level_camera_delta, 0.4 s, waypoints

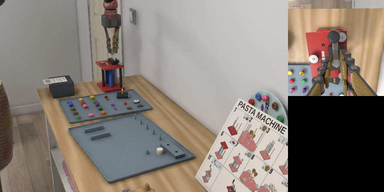R -172 537 2011, -1 100 0, 91 1 41, 16. Base. Camera 745, 0 37 93, 100 1 0

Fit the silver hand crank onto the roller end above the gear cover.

R499509500500500500495 B500500500
